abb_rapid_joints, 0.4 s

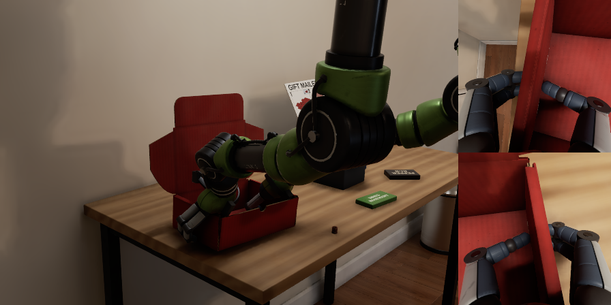R joints -13 -6 76 41 -32 69, 523 -124 8, 60 -19 -78, -18 -98 10, 7, tips 0 -15 127, 12 10 130, -12 10 129. L joints -14 -4 80 28 -50 79, 509 121 17, 46 21 -86, 2 -97 -23, 14, tips 0 18 125, 12 -14 131, -12 -13 131. Torso joints 777. Base. Camera -264 811 501, 67 -69 -27, -72 -70 1
T_ROB_R: MoveAbsJ [-13.1,-6.0,75.8,41.0,-31.5,69.0], vmax, fine, tool0;
T_ROB_R: g_MoveTo 7.3;
T_ROB_R: Set_thumb [0.0,-14.5,127.3];
T_ROB_R: Set_index [11.5,9.9,130.5];
T_ROB_R: Set_middle [-11.5,9.8,129.4];
T_ROB_L: MoveAbsJ [-13.8,-4.0,80.4,28.0,-50.3,79.0], vmax, fine, tool0;
T_ROB_L: g_MoveTo 14.3;
T_ROB_L: Set_thumb [0.0,17.9,125.1];
T_ROB_L: Set_index [11.5,-13.8,130.8];
T_ROB_L: Set_middle [-11.5,-13.1,131.2];
Set_torso [777.1];
Set_base [0.0,0.0,0.0];

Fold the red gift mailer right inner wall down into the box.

T_ROB_R: MoveAbsJ [-12.2,-6.2,73.6,48.7,-30.4,60.7], vmax, fine, tool0;
T_ROB_R: g_MoveTo 3.8;
T_ROB_R: Set_thumb [0.0,-14.3,127.3];
T_ROB_R: Set_index [11.5,5.5,129.0];
T_ROB_R: Set_middle [-11.5,6.9,128.9];
T_ROB_L: MoveAbsJ [-10.6,-3.4,78.0,39.0,-47.3,66.2], vmax, fine, tool0;
T_ROB_L: g_MoveTo 16.4;
T_ROB_L: Set_thumb [0.0,19.5,126.5];
T_ROB_L: Set_index [11.5,-14.0,130.7];
T_ROB_L: Set_middle [-11.5,-13.4,131.4];
Set_torso [776.1];
Set_base [-0.2,0.0,0.0];
